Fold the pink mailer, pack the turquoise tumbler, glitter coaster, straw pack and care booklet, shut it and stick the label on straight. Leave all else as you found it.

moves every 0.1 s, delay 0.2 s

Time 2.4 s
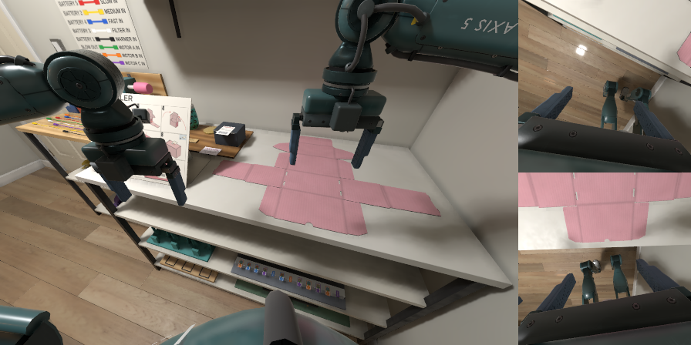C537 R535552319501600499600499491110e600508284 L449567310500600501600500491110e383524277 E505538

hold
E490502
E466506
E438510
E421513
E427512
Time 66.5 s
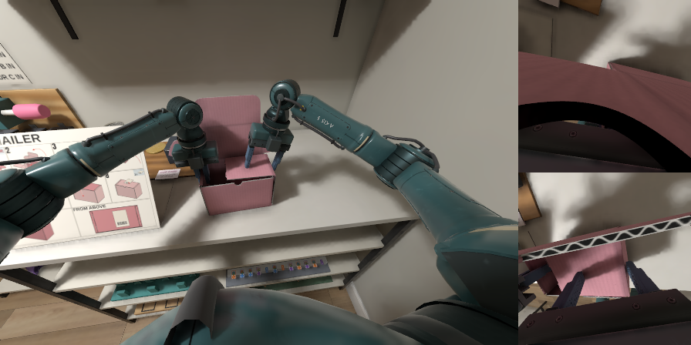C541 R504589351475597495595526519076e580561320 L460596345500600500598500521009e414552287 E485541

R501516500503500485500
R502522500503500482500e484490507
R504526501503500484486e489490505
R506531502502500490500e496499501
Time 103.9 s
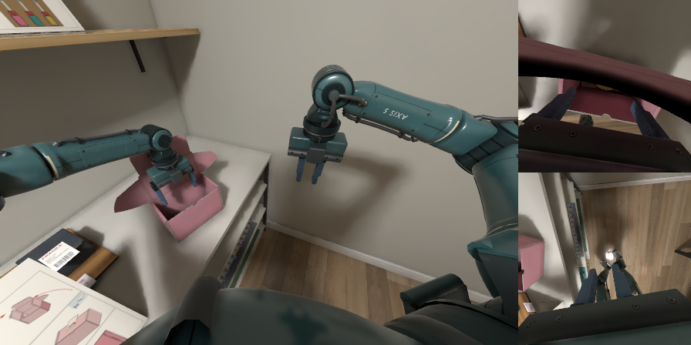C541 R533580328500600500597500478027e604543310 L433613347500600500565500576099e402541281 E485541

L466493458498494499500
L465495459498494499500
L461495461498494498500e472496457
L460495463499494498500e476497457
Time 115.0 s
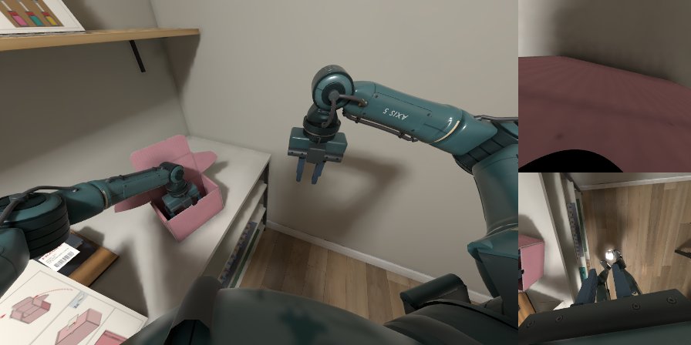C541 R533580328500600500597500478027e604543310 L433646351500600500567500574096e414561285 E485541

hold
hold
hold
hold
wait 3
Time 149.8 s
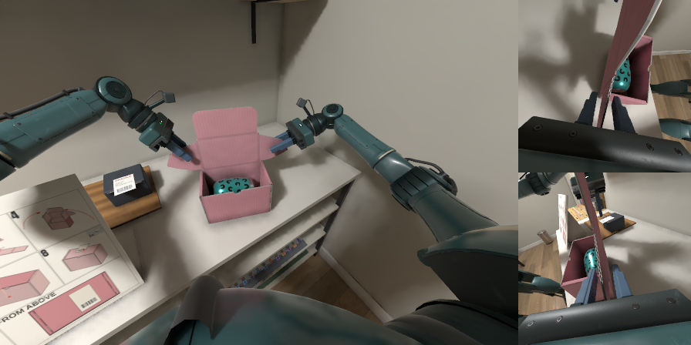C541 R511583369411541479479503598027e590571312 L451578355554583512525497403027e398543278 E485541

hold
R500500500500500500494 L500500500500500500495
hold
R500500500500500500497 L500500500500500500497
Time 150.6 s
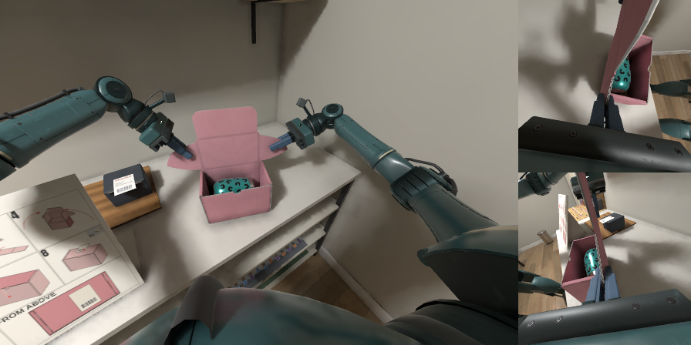C541 R511583369411541479479503598004e590571313 L451578355554583512525497403004e398543278 E485541

hold
hold
R500500500500500500504 L500500500500500500504
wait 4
R500501498500508500500e516500491 L500500498500492500500
R501501496500516499500 L501500496500485500500
R501501493500519499500 L502500495500481500500
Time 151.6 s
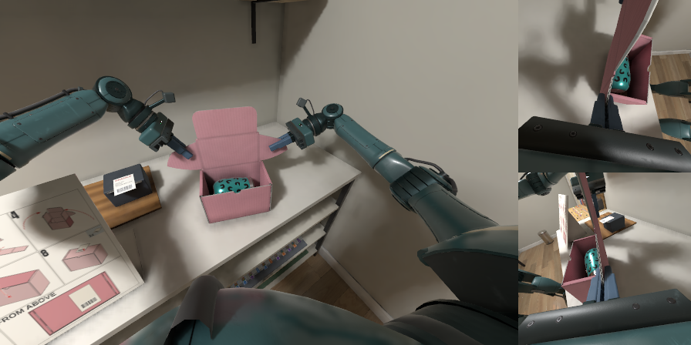C541 R511583369411541479479503598003e590571312 L451578355554583512525497403003e398543278 E485541

R501501494500519499500 L502500496499481500500
R500501495500519499500 L503500497499481500500
R499501495500519499500 L503500496500481500500
R499502494500519499500 L503500496500481501500
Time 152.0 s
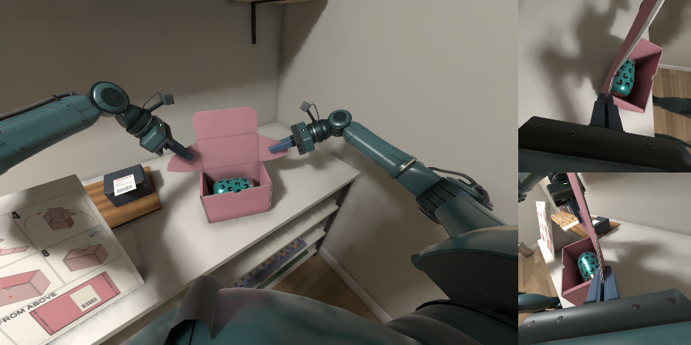C541 R511583367409541502504503600003e602572304 L451578353549583525548497412003e392542273 E485541

R499502494500519498500 L503500497499481501500
R498503495499518498500 L503500497499481500500e498488497
R498503495499518498500 L504500498499481501500
R498503495499518498500 L504500498499481501500
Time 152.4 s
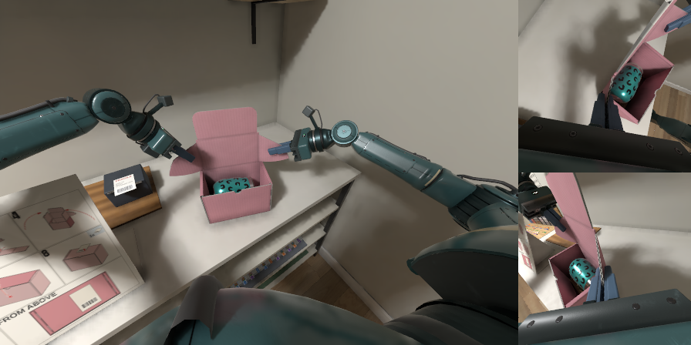C541 R511583365413542528532502595003e611569297 L452578352540584537570498429003e389540269 E485541

R497504495499518499500 L504500498499481501500
R496504495499518499500 L504500498499481501500
R496504496499518499500 L504500498499481501500
R495504497499518499500 L504500499499481500500
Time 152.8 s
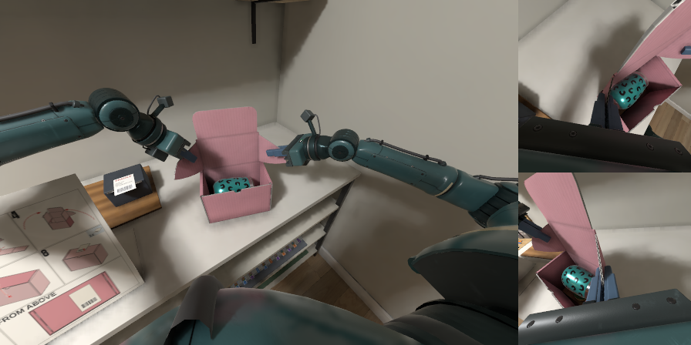C541 R510582362424542550556502583003e615565295 L454578351528584547587498451003e389535269 E485541

R495504497499518499500 L505499499499481500500
R495504498499519499500e477522510 L505499499499481501500
R495504498499519499500e473522512 L505499500499481501500
R495504499499518499500 L505500500499481500500
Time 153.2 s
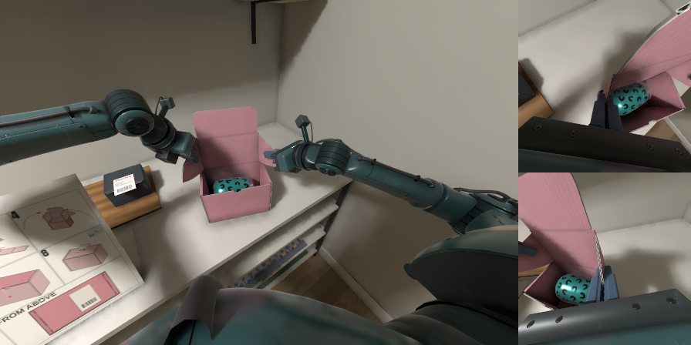C541 R508582360441542569576501565003e609574296 L456578350513584553597499478003e392532272 E485541

R494504499499518499500 L504500500499481500500e517490512
R494505500499519499500 L505500500499481501500e517492512
R495505500499519499500 L505500501499481501500e519494513
R495505500498518499500 L505500501499482500500e519495512
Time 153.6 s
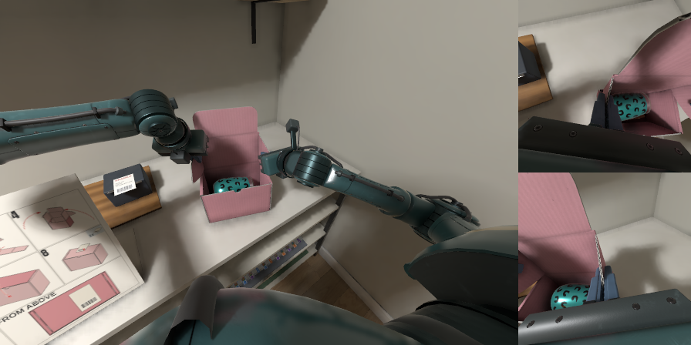C541 R506582359462542582591501541003e597583301 L458578350497584554600499506003e399528277 E485541

R495505500499517499500 L504500501500483500500
R497507498506512501500 L503502497507489502500
R501510495513505503500 L503504493514496504500
R503511494516501504500 L503505490517500504500
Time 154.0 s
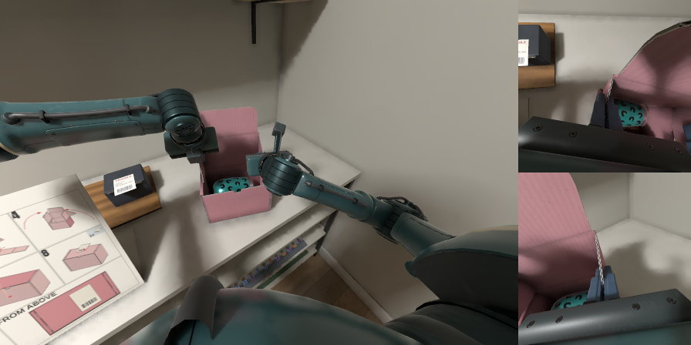C541 R504582358485542590599500516003e580589305 L460578350482584551595500532003e406526282 E485541

R503511494516500503500 L503506491516501504500
R503512496516500503500 L502507492516502504500
R503512496517499503500e515504486 L501507492517503505500e500505501
R504512497517497502500e516501488 L501508492517504506500
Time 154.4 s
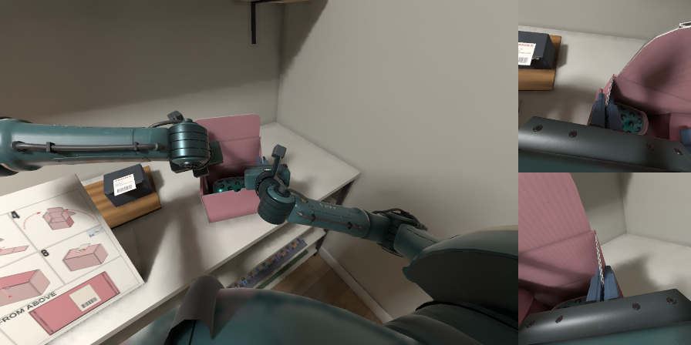C541 R504584355486518597599503513003e584594299 L461580347476568569593497535003e406528282 E485541

R504512498516497501500e514501490 L501508493515505506500
R503509499510498500500 L501505495509503504500
L501502498503501501500
R502504501
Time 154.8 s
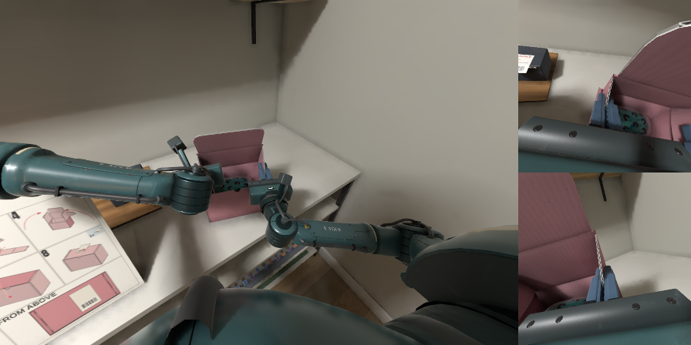C541 R505588353481492598598504520003e590595294 L461583344475546585596497529003e406531283 E485541

hold
L501500500499501499525
hold
hold
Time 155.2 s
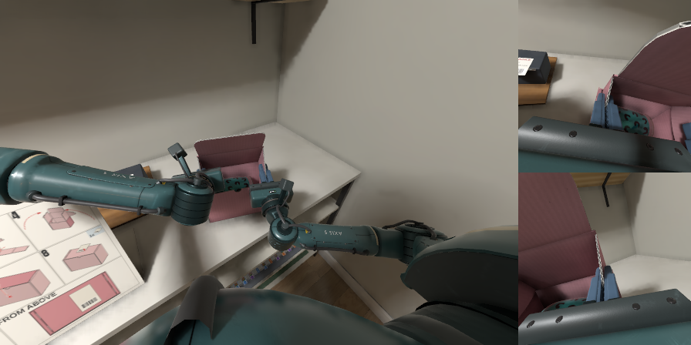C541 R505588353480488597598503521003e591595293 L461583343475543587596498529003e407532283 E485541

hold
hold
hold
L500499499
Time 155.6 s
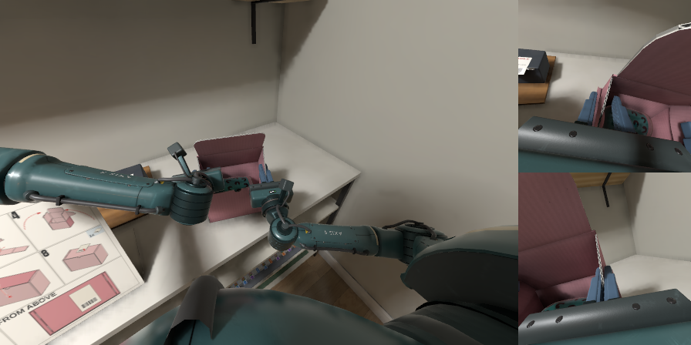C541 R505588353480488597598503521003e591595293 L461583343476544586596497528028e406532283 E485541

L503496492500504500500
L506492485500509500500
L508490481500512500500
L506490481499513501500e484488486
L493491484494517503500e469481470
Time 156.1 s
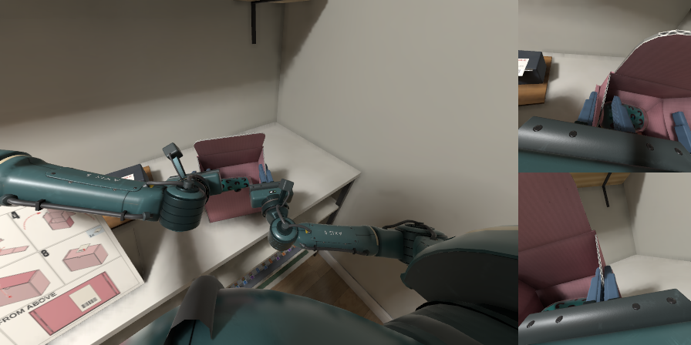C541 R505588353480488597598503521003e591595293 L463581339483544588598497520028e404530281 E485541

L478491489489521506500e457475452
L471488494486523507500
L473485499485523507500
L480483506486522506500
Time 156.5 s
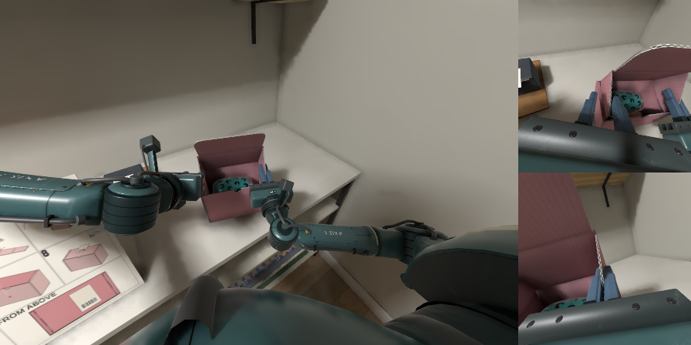C541 R505588353480488597598503521003e591595293 L458577333503553585600504494028e392523269 E485541

L486482511487520505500
L490481515489519505540
L492481516490518505540e505490499
L493483516489518506540e502506509
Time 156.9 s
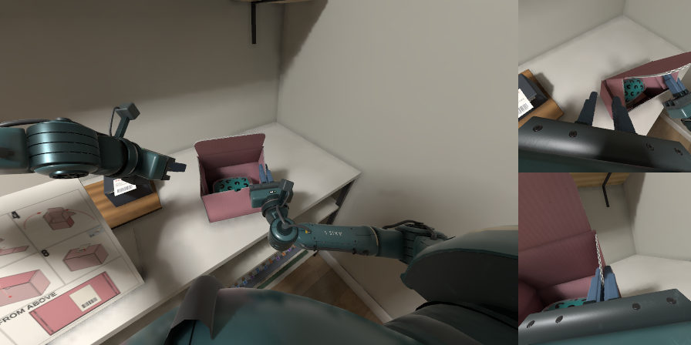C541 R505588353480488597598503521003e591595293 L450570336522569569592508463028e384512251 E485541

L495482517487520506532e504515520
L499480519486522507500
L507481520486524507500
L516483520486525507500
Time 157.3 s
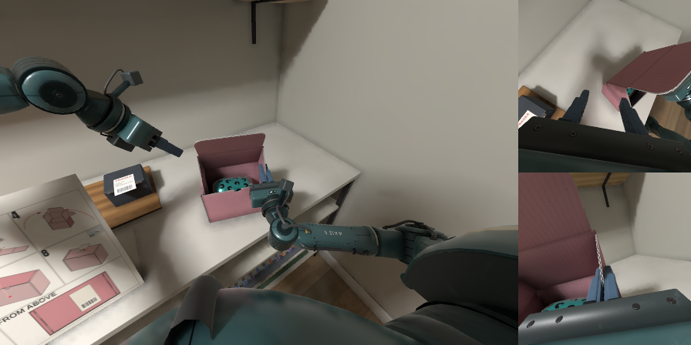C541 R505588353480488597598503521003e591595293 L447561343532582548578506438060e386511254 E485541

L524488516486524507500
L531494511486523507500
L534499507486523507500
L534500505487523507500e565504536
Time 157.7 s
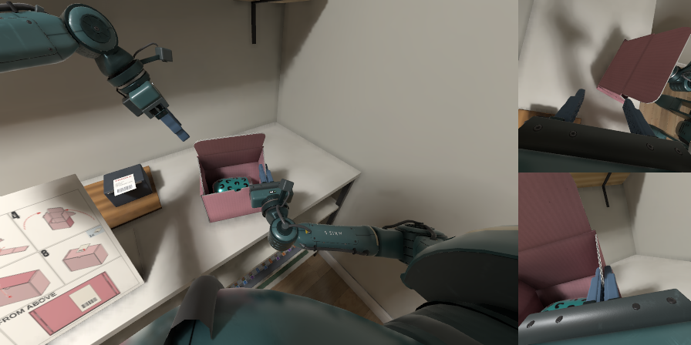C541 R505588353480488597598503521003e591595293 L455555350535592517551497414069e400513272 E485541

L535501505491516505500e558504526
L536500507e545503517
L536501509
L535501509
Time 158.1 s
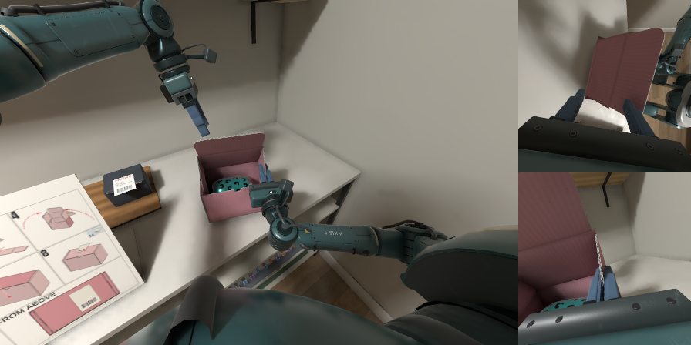C541 R505588353480488597598503521003e591595293 L470555352529595493526485405069e425515286 E485541

L526508501
L513516491
L504519486
L503517487
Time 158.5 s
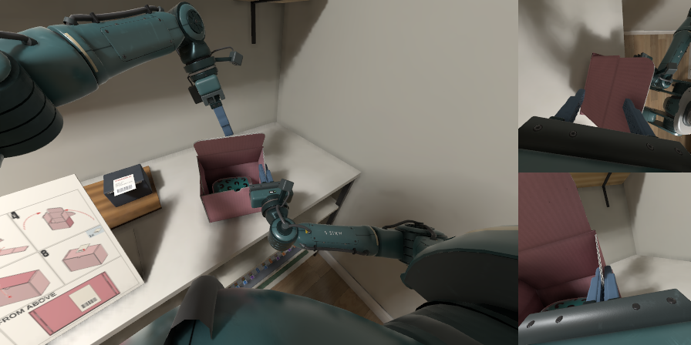C541 R505588353480488597598503521003e591595293 L482556354528596493527485405069e437517290 E485541

L503517489e486500497
L502520491e489501498
L502522491
L502523492
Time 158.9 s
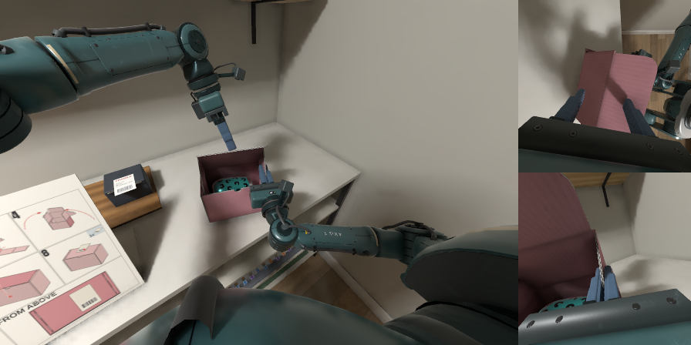C541 R505589353480488597598503521003e591596293 L484564348529595493527485405070e429517289 E485541

L501521495
L500520498
L499519502
L498518505500501500497
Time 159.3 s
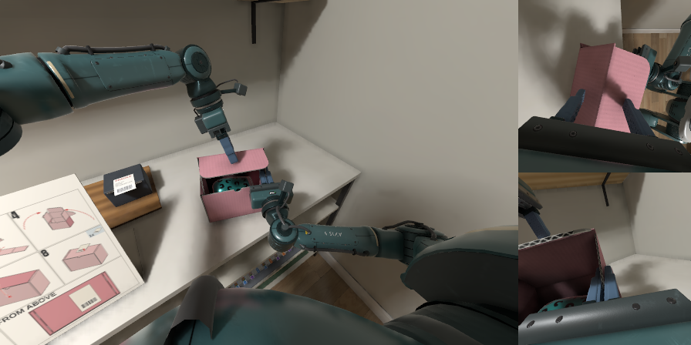C541 R505589353480489597598503521003e591596293 L484572346529595494527485405069e425519288 E485541

L498515506
L498513506499500501500
L499508505
L499505503
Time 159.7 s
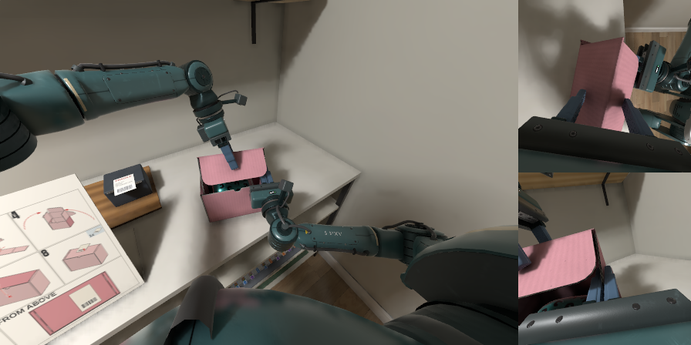C541 R505589353480489597598503520003e591595293 L484578347529595493526485405066e425523289 E485541

L499503501501500500500
L499502501
R500500500500501500516
hold
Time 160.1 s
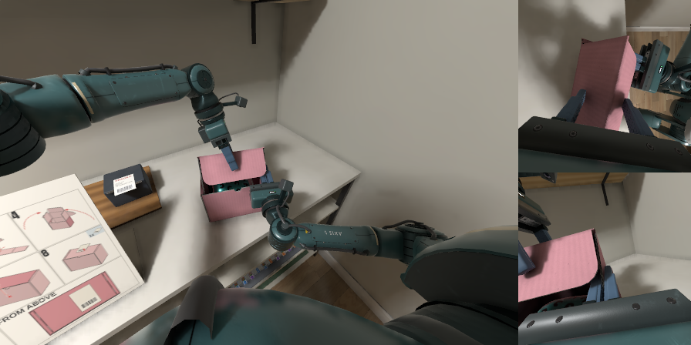C541 R505589353480490597598503520003e591595293 L484579348529595492527484405066e426524290 E485541

R500500500
hold
R500500499
R504500486
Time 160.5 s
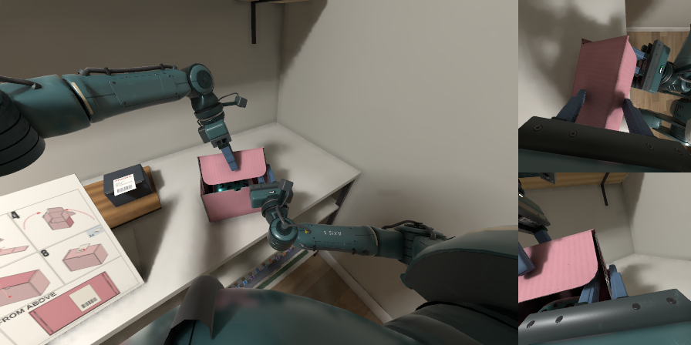C541 R505589353481489598598503519019e591596293 L484579348529595492527484405066e426524290 E485541

R510500468 L499502501501500500494
R514501458 L499502502504500501500e497494498
R513500457 L500504502508500503493
R509499471 L500505503510500503500
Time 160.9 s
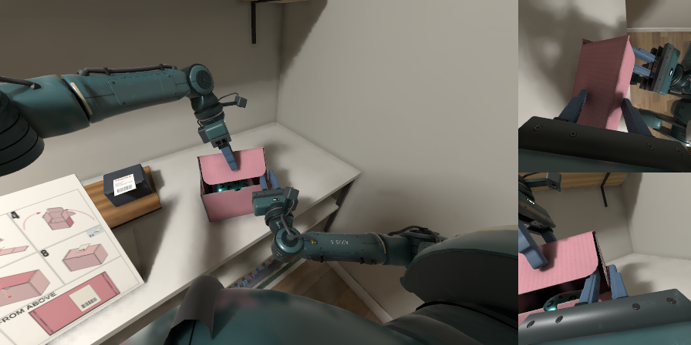C541 R508589344481490598598503519019e593596290 L484579348529595493527485405062e426524290 E485541

R504500488 L500505502509500502500
L499504502507500502500
L499504501506500502500
hold
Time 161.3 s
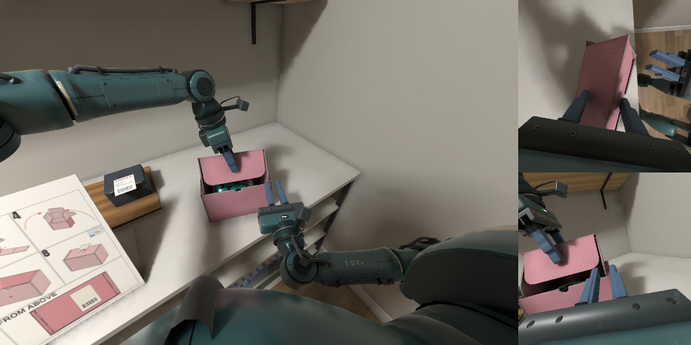C541 R511589335481490598598503519019e597598285 L484580349526596505527498404056e423521288 E485541

hold
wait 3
R499500501
hold
hold
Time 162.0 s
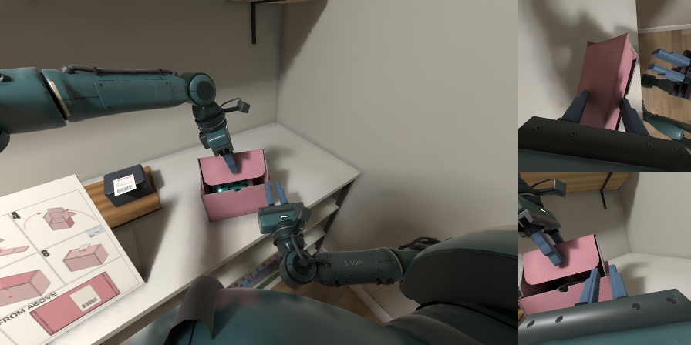C541 R511589335481490598598503519019e597598285 L484581349525597509527502404056e422520287 E485541

hold
hold
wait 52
L500504499506501502497
L500507497512501504496
